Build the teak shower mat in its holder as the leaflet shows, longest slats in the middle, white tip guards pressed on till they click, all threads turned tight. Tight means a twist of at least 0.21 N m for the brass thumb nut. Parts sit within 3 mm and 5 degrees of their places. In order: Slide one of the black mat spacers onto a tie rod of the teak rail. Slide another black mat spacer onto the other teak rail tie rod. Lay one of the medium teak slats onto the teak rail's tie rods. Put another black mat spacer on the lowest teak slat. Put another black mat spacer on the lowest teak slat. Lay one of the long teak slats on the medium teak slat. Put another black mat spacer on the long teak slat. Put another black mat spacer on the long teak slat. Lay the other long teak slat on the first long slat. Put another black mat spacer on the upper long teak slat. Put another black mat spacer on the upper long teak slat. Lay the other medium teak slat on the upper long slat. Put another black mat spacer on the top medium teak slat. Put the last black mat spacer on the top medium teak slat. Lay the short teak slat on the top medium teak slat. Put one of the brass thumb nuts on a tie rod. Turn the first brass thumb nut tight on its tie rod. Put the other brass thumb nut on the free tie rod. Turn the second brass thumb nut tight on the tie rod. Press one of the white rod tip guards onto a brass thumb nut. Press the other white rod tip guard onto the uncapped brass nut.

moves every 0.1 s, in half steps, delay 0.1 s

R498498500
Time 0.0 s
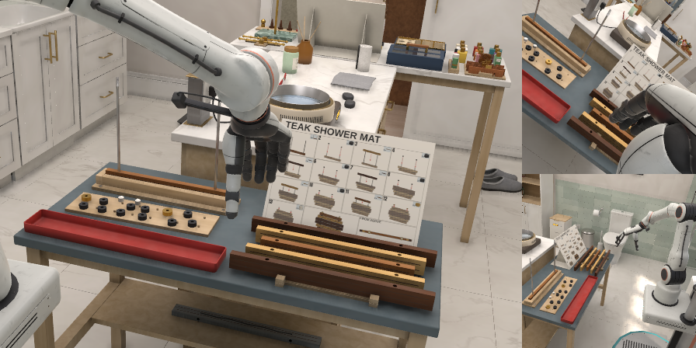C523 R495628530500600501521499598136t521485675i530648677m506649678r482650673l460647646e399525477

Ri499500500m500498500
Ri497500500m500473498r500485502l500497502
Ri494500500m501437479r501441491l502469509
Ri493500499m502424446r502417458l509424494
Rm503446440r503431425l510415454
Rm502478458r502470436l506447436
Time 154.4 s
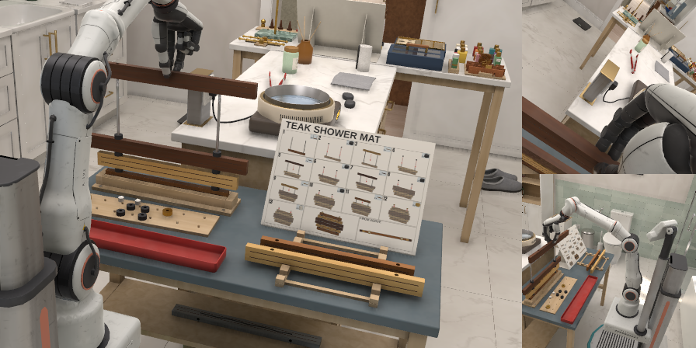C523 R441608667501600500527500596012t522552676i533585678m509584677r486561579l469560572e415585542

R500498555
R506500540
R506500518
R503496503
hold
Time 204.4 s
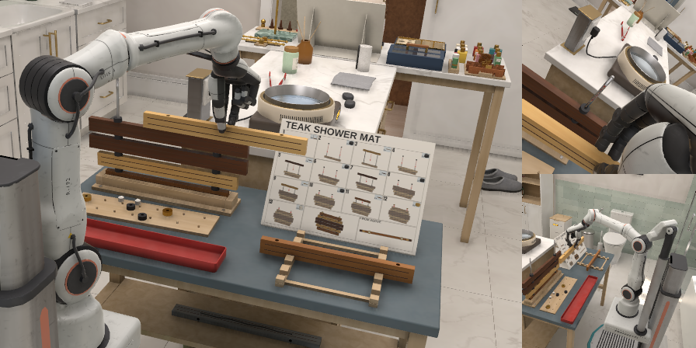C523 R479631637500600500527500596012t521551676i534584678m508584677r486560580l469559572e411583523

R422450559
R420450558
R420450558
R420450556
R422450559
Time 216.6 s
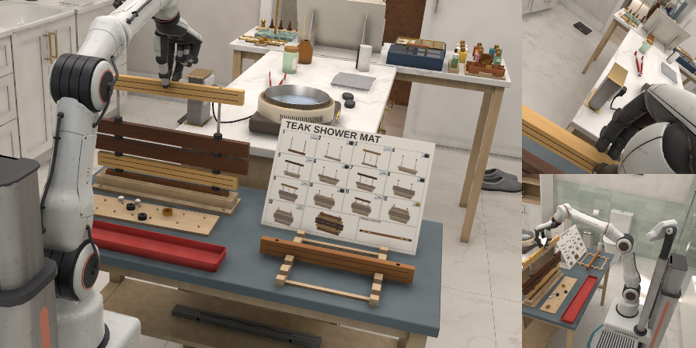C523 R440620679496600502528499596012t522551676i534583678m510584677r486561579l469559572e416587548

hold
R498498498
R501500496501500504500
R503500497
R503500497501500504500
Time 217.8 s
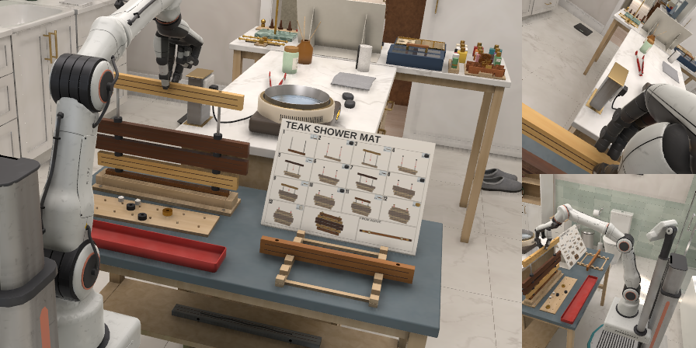C523 R440620679494600503528499596012t521551676i534583678m510584677r486561579l469559572e416587547

R501496494
hold
hold
hold
R500506498499500496500
R498518500499500494500
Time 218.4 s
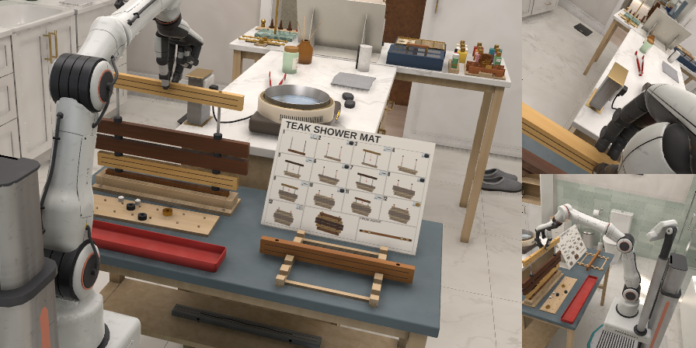C523 R440620678495600503528499596012t522551676i534583678m510584677r486561579l469559572e416586547

R498526500
R500532498
R501546496
R500558498
R500556498
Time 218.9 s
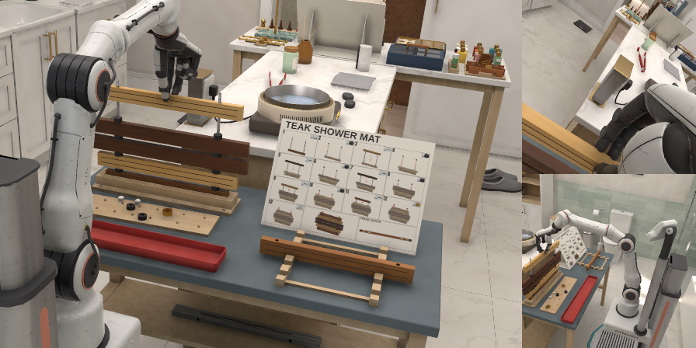C523 R440631679497600502528499596012t521551676i534583678m510584677r486561579l469559572e415586545

R501546496
R499532496
R500522498
R500510498
hold
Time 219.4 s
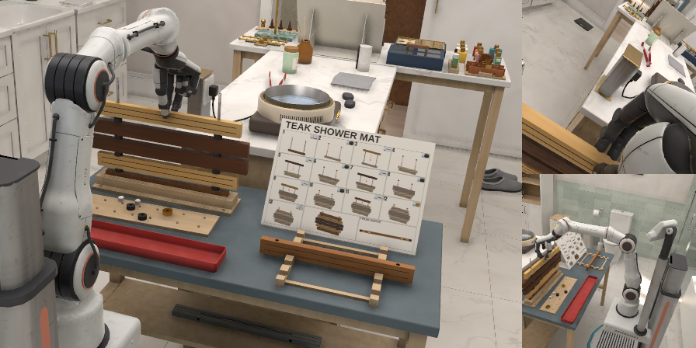C523 R440642679497600503528498596012t521551676i534583678m510584677r486561579l469559572e415585543

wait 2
Rt503525491i497486495m498488495
Rt501509497i499495498m499496498
Rt500499500i500501500m501500500
Rt500499500i500501500m501501500
Rt500499500i500502500m500502500
Rt500499500i500502500m500503500
Rt500494500i500506500m500506500r500499502l500499502
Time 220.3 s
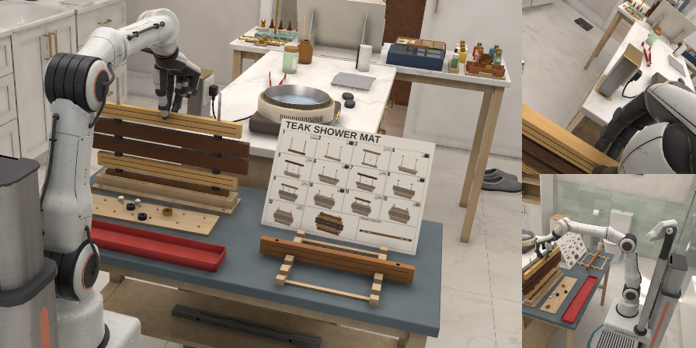C523 R440642679497600503528498596017t521548677i534585678m510586678r486561579l469559572e415585543

Rt500491500i500508500m500507500
Rt500493500i500505500m499504500r500497509l501497507
Rt500497500m499502500r500498506l501498504
Rl501498508
R500488498r500500503
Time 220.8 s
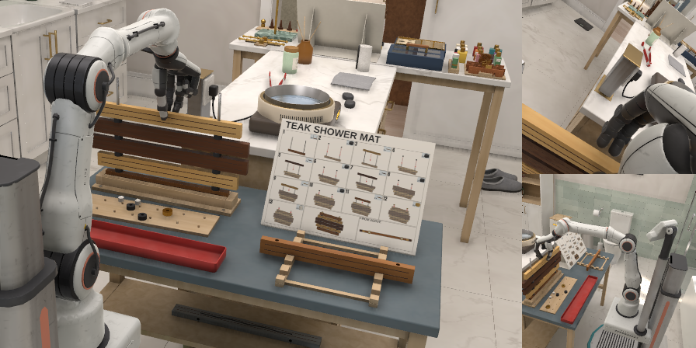C523 R440642679497600503528498596032t521540677i534593678m509593678r486558587l469556578e415585543

R499476496l501499506
R499462494r500500503
R498456489r500500503
R499462487r500500503
R497472487r500500503
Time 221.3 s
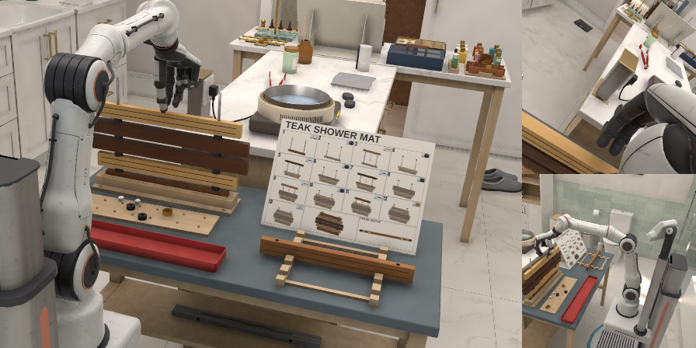C523 R440635678497600503528498596032t521540677i534593678m509593678r486557591l470555585e415585543

R498484491
hold
hold
hold
R501498496i499501500
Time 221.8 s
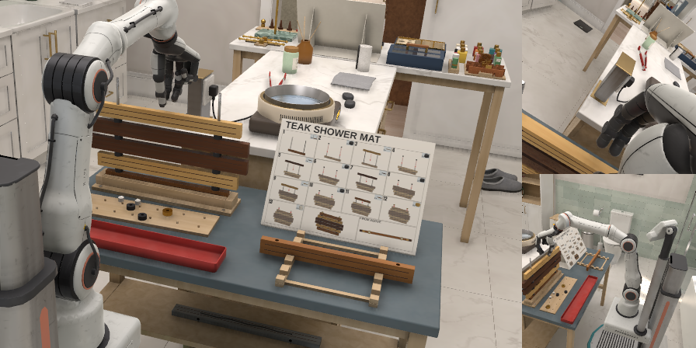C523 R439631676497600503528498596032t521540677i534593678m509593678r486557594l470555585e415585542

Rt500494501i499509502m499495497
Rt500478503i497527504m498478480
Rt500461502i496542502m499468453
Rt501458498i493538497m501476439
Rt500467495i492527494m502491458
Rt500482496i492513496m501499481
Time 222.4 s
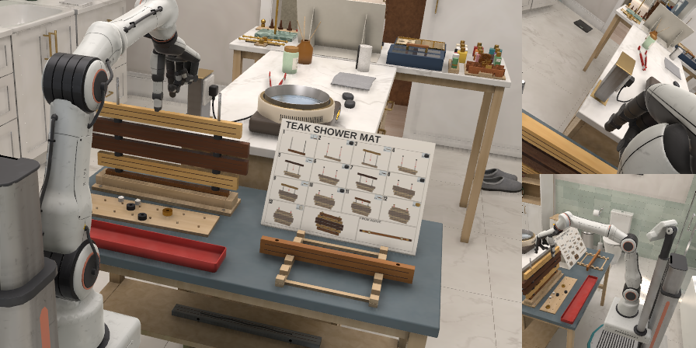C523 R439631676497600503528498596075t521502679i529635681m508560629r486557594l470555585e415585542

Ri496509497m500501493
Rm500502494
hold
R499498496t500503501i499498501
R496498483t500508502i499492502
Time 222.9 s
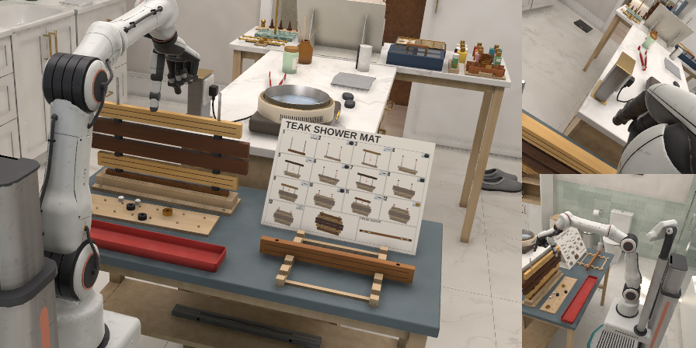C523 R439631676497600503528498596100t521484675i522648676m509562606r486557594l470555585e415585542

R492498463t500511501i500490501
R485500437t500512501i500487501
R481508418t500510500i500488500
R478530411501500504500t500510500i500488500
R481556418500500510500t500510500i500489500
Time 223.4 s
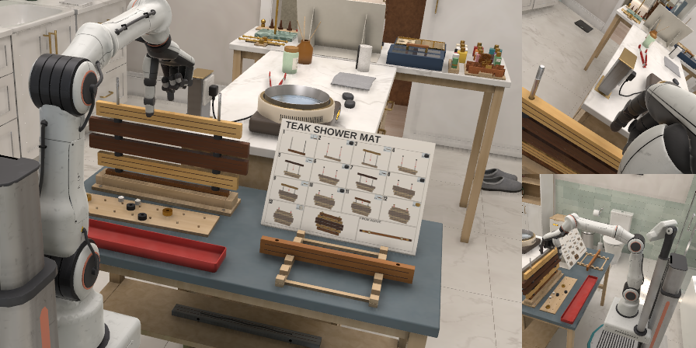C523 R436632664497600503528498596076t521499677i521632678m509562605r486557594l470555585e412583529

R486580433499500512500t500510500i500489500
R489592448501500515500t500509500i500488499
R491598455502500517500t500509500i500489493
R491598457502500517500t500509499i501488484
R491600457503500515500t500509495i502488481
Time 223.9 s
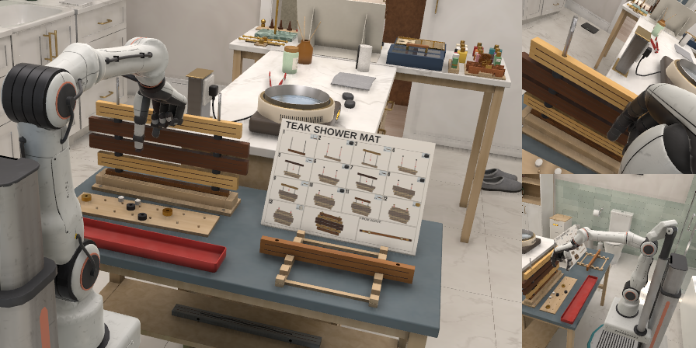C523 R431654648486599506528498596051t521514677i521612676m509562605r486557594l470555585e407583512

R491600457503498515500t500509489i502490487
R491598457503498515500t501510481i501491494
R493598458503500515500t500506486i500498498
R494596464501500513500t501507489i500496499
R495588474502500509500t502509496i500498500
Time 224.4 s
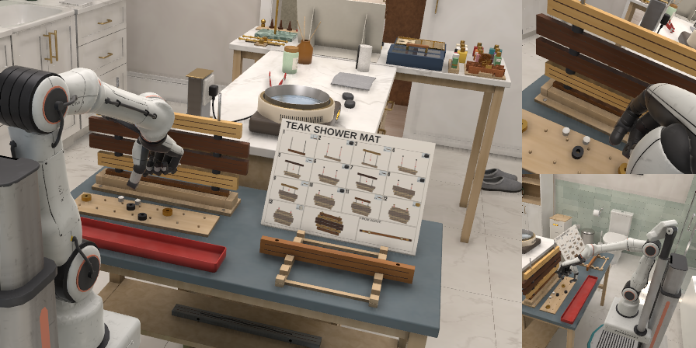C523 R428681637472596509527499596027t522530659i524596656m509562605r486557594l470555585e405584509

R497568485t500503502i501495499m500500499r500500499l500501499
R500546492500502502500t500497499i500499500m500500501r500499500l501500500
R500522498t500499498m500500501
Rm500500501r500500501
Rt501505499
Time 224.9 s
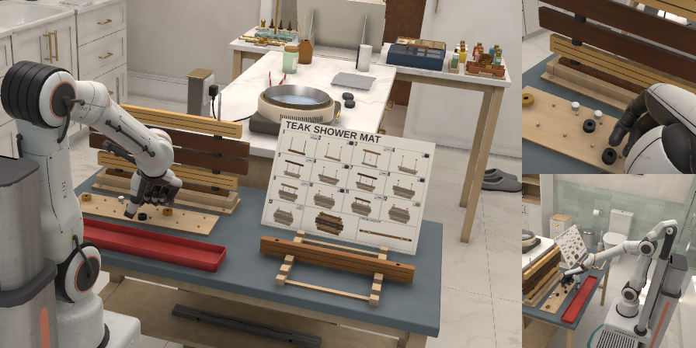C523 R427697633468594509528500596023t523534655i524593656m509562606r486557594l470555585e407583515

Rt501507499i501495499m500500499r500501499l500500499
Rt501512497i502488496m500500495r500500496l500500497
Rt500501500i500499500m499500500r499500500l500501500
Ri499505502m500500502r500500501l500500501
R500500502t500495502r500500502
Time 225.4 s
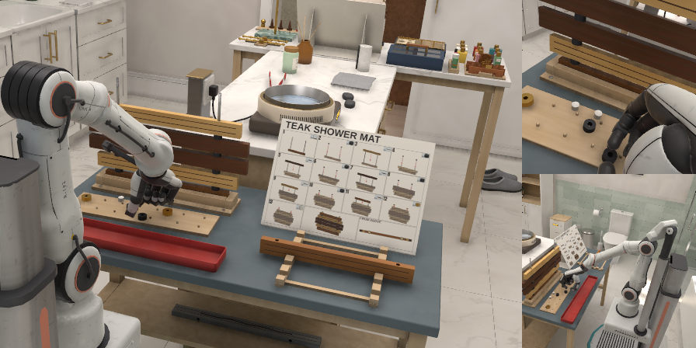C523 R427697633468594509528500596008t524545653i526586654m509562602r486557592l470555583e407583515

hold
Ri500501500
hold
hold
R506510510
R510520519502500502500
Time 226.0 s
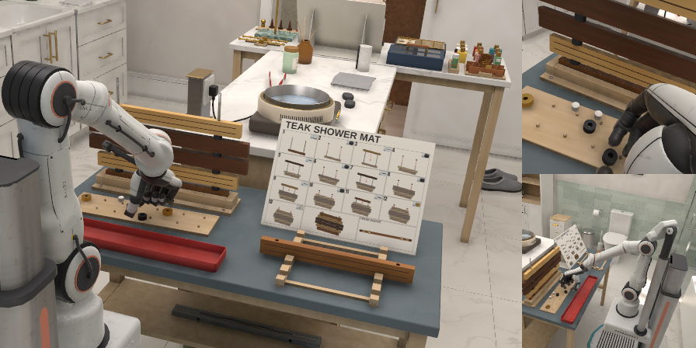C523 R427697633468594509528500596017t524539655i524594657m509562606r486557594l470555585e407583515

R512528519
R511528517
R506528510
R503524503
R500514498
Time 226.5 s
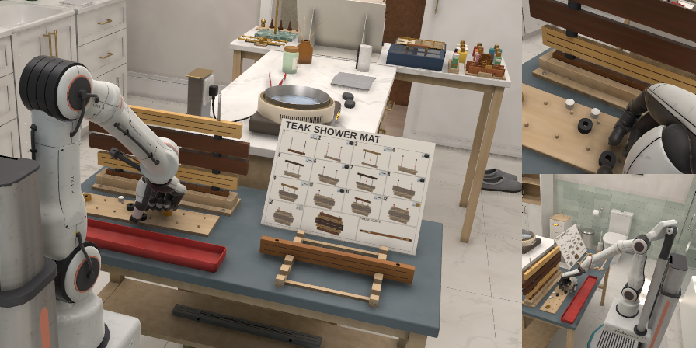C523 R429704638467594509527500596017t524540655i524594657m509562606r486557594l470555585e411583525

hold
R500500500
Rt500503500i500497500
Rt500506500i500495500
Rt500505500i500495500
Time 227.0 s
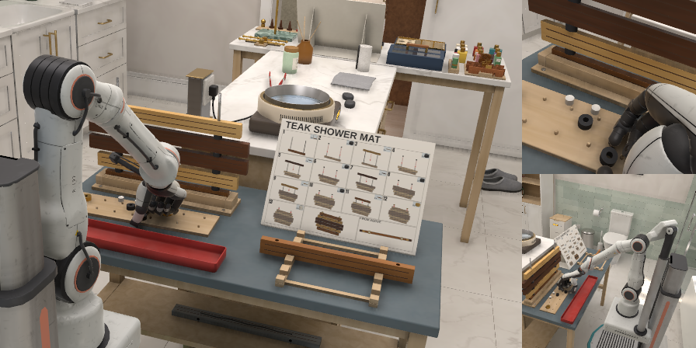C523 R429706638467594510528500596016t524540655i524593657m509562606r486557594l470555585e412583526

Ri501495500
Rt500501500i501495500
Rt500501500i501495500
Rt500498500i500499499
Rt500501499i500498498m500500499r500500499l501500499
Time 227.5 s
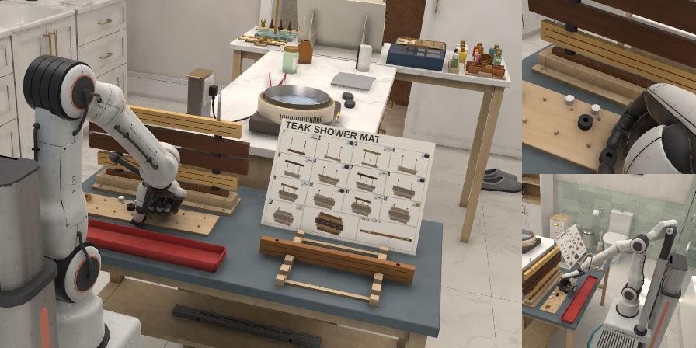C523 R429706638467594510528500596008t524545655i525586657m509562605r486557594l470555585e412583526

Rt500504498i500496497m500500496r500500496l501501496
Rt501506498i501495498m500499495
Rt501505498m500500495r500500496l501501496
Rt501506498i501495499m500500495r500500496l501501496
Rm500500495r500500496
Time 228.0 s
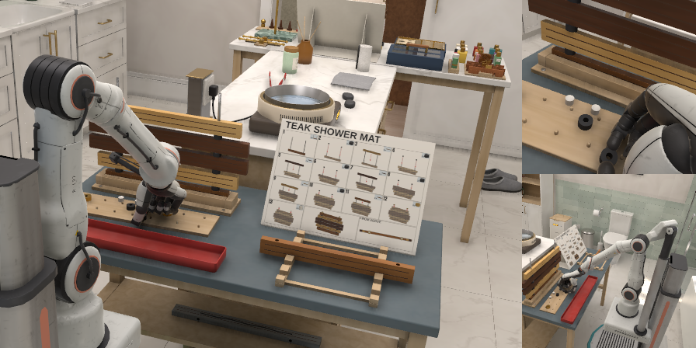C523 R429706638467594510528500596006t524545654i526585656m509561600r486557589l470556581e412583526

Rm500500496r500501496l500501497
Ri501494498m500500496r500501496l500501497
R500496498m500500496r499501496l500501497
R500482498m500500496r499501496l500501497
R500466500
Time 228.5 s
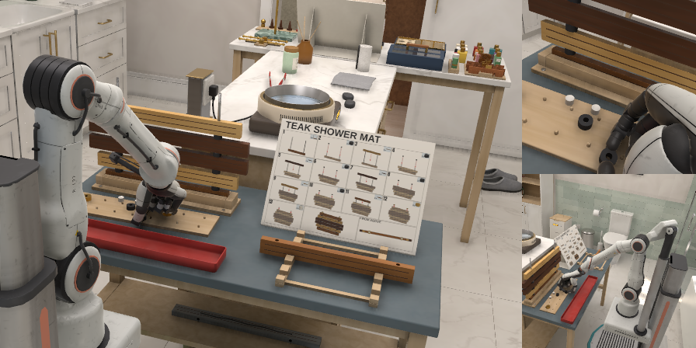C523 R429706638467594510528500596006t525546654i526584657m509561593r486558583l470558575e412583526

R497450505m500502498r500502498l500501498
R491442512
R484430525500498500500
R479418538t501506498m500501499r499502499
R474410545
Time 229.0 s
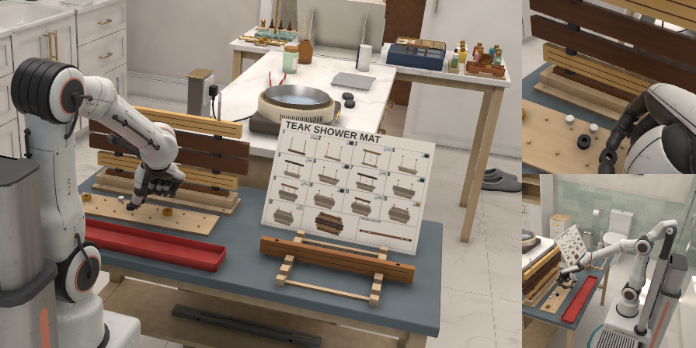C523 R427692641467594510528499596007t525546654i526584657m509563590r486560580l469559572e409583519

R471406549
R471404549
R471404549
R471406547
R471406547500500500500
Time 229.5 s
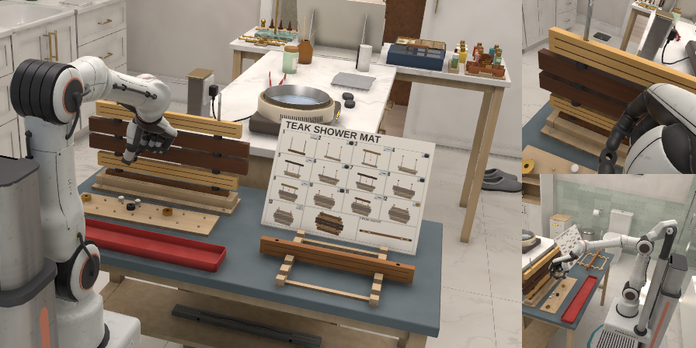C523 R420667654467594510527499596007t525546654i526584657m509564589r485561579l469559572e409583519

R471404549
R471404549
R471406549
R471404549
R475408550
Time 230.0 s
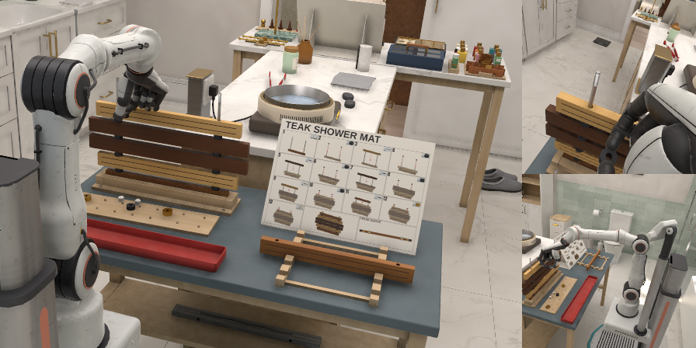C523 R412642667468594509527500596007t525546654i526584657m509564589r485561579l469559572e411583527

R476414552
R486440554
R496462556
R505484550
R510494539
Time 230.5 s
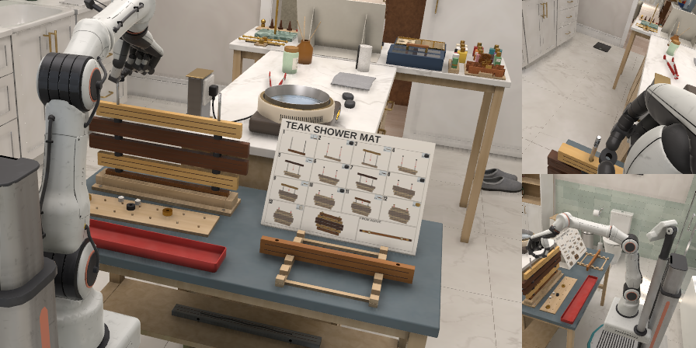C523 R407623682468594509527500596007t525546654i526584657m509564589r485561579l469559572e412585543

R508500520
hold
R500498498
hold
R500498498
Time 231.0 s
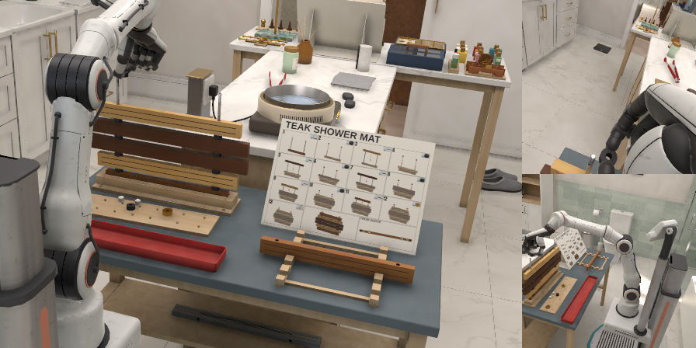C523 R408622688467594509527500596007t525546654i526584657m509564589r485561579l469559572e413587549

hold
R501496496
R501496494
hold
hold
hold
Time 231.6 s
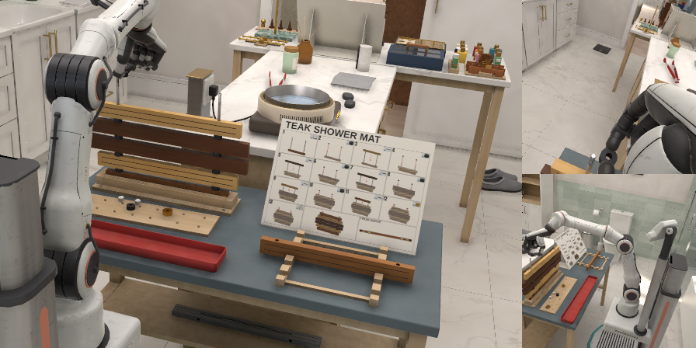C523 R408622687467594510527499596007t525546654i526584657m509564589r485561579l469559572e413587548

R498498498
R494498501498500500500
R491500502496500501500
R489500502496500501500
R489500502496500501500
R489496502
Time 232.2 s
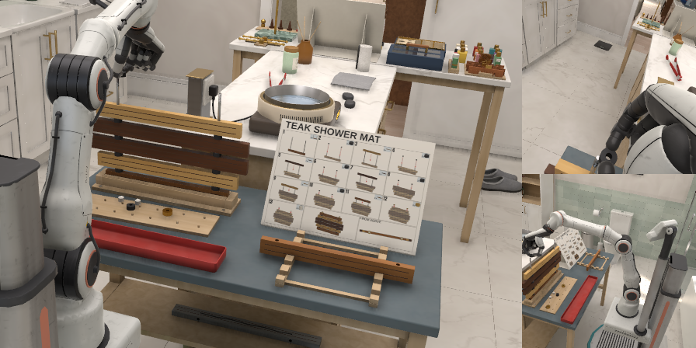C523 R406623688467594507527502596007t525546654i526584657m509564589r485561579l469559572e413587550

R491498502496500499500
R490500500
R492504500498500502500
R496506499
R500508498
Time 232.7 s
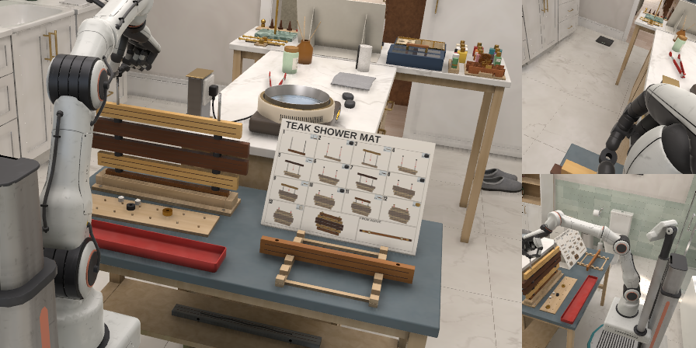C523 R404623689466594504527505596007t525546654i526584657m509564589r485561579l469559572e413588553

R501508496
R503508497
R503508497
R500508498
R500510498
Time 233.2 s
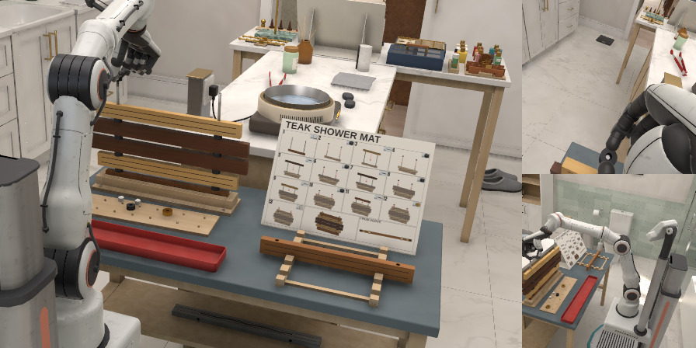C523 R404626689466594504527505596007t525546654i526584657m509564589r485561579l469559572e413588552

R500510498
R501508496
R501508496
R500510498
R500510498
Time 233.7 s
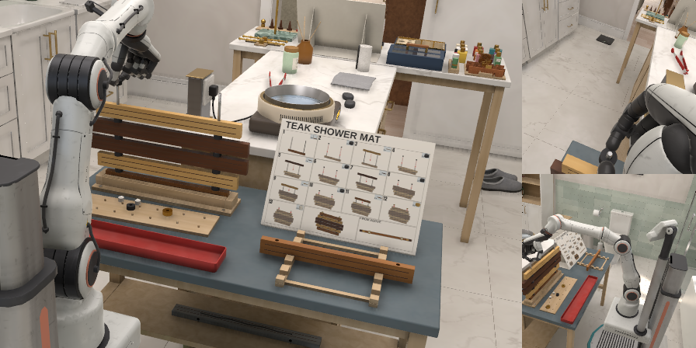C523 R404629689466594504527505596007t525546654i526584657m509564589r485561579l469559572e413588552

R501510496
R501506496
hold
hold
R502512498
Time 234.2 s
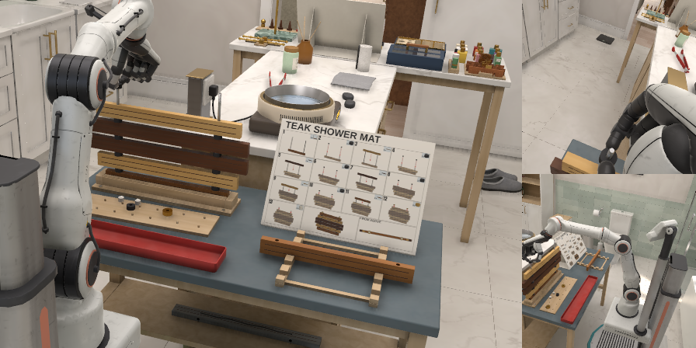C523 R404631689466594504527505596007t525546654i526584657m509564589r485561579l469559572e413588551

R502526498
R500540498
R501544496
R501538496
R500524498
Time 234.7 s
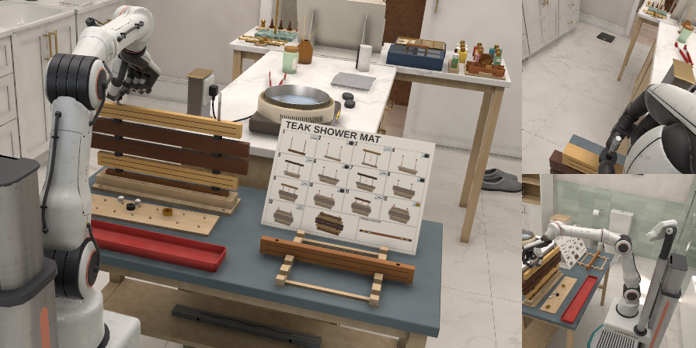C523 R404641689466594504527505596007t525546654i526584657m509564589r485561579l469559572e413587551

R500510498
hold
hold
hold
Rt501505498i500496498
Rt500502499i500499499
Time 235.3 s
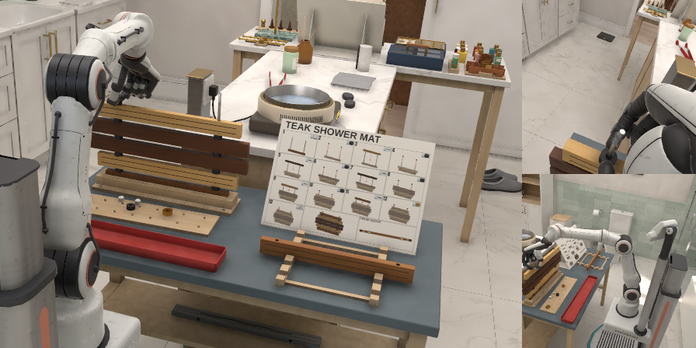C523 R404643689466594504527505596007t525546654i526584657m509564589r485561579l469559572e412587550

Rt500499500i500501500
Rt500498500
Rt500498500i500502500
Rt500498500i500502500
Rt500495500i499507500m500499503r500499502l500499502
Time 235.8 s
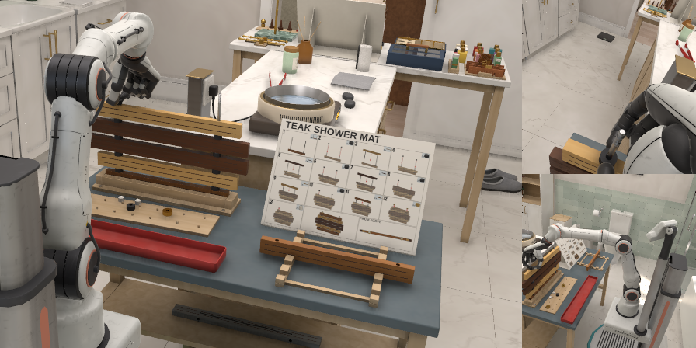C523 R404643689466594504527505596011t524543654i526586657m509564589r485561579l469559572e412587550

Ri499507500m500499508
Rt500498500m500497510r500497508l501497507
Rm500499510r500498506l501499504
Rm500500508r501496506l501498507
Rr501498505l501499506
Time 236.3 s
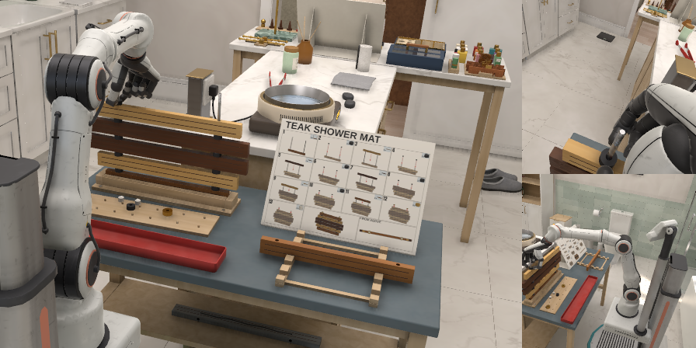C523 R404643689466594504527505596017t524540654i525594657m509561601r486558587l469557578e412587550

R503496497
R513488495m500500501r500500503
R523478489r499501502
R527472477r499501502l500500501
R522474464
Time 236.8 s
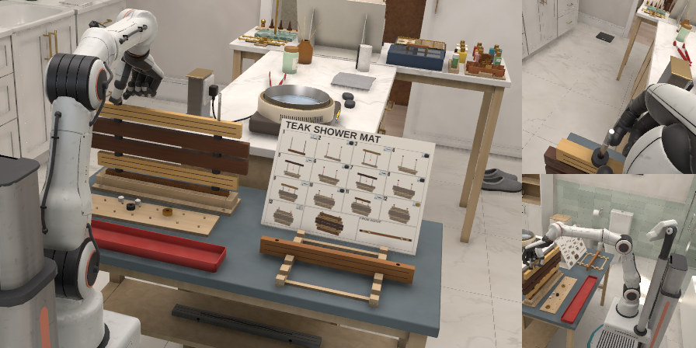C523 R407640688466594505527505596017t524540654i525594657m509562605r486556592l470556584e413587550

R506480444
R491486426
R483492417498498498500
R487502419498496498500
R497526438498490500500
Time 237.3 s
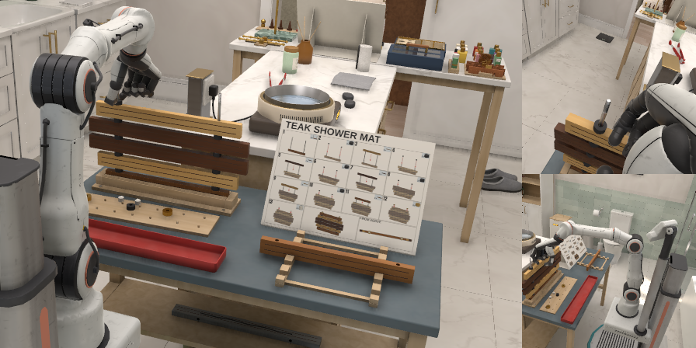C523 R406637670467594505527504596017t524540654i525594657m509562605r486557593l469556585e411583534

R508552455500482500500
R518576465500476502500
R523586468500472502500
R525592471502470500500
R525594469502472500500
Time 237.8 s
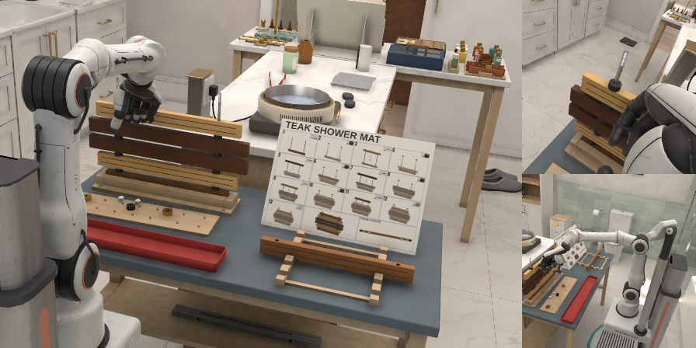C523 R409654659466594500507503600017t524540654i525594657m509562605r486557593l469556585e411583526

R525594469502472500500
R525594469502472500500
R525594471502472500500
R525594469502472502500
R523588470502472502500
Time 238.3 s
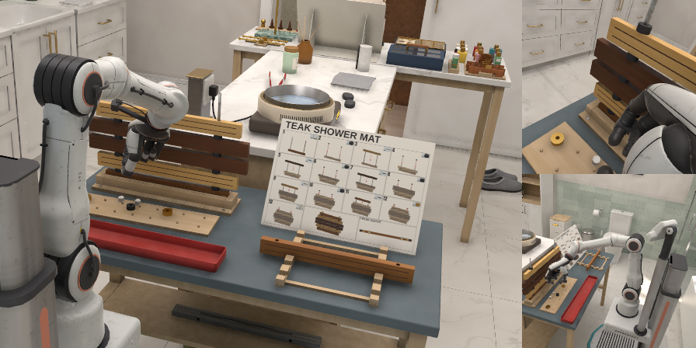C523 R416680651467594493480501598017t524540654i525594657m509562605r486557593l469556585e414583533

R520576476502476500500
R514558481500482500500
R509538486500488500500
R504518493
R503504497
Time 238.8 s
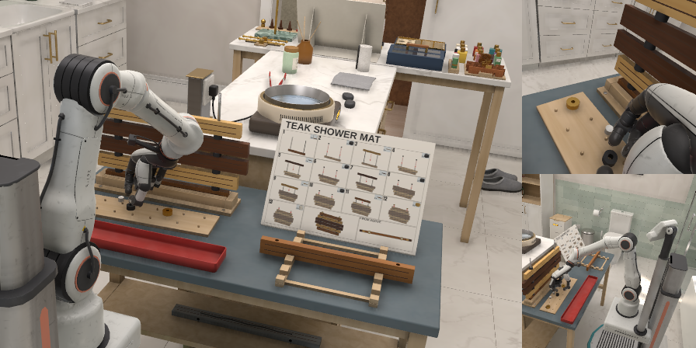C523 R420697646468594488464499593017t524540654i525594657m509562605r486557593l469556585e420586543

R502498498500500498500
R500498498
hold
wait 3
R500500500
hold
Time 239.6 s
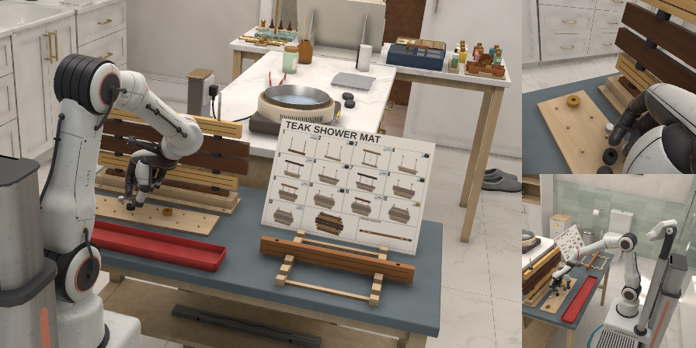C523 R420697646469594488464499593017t524540654i525594657m509562605r486557593l469556585e420586543

hold
hold
R498508510
R496518520500500502500
R495526521
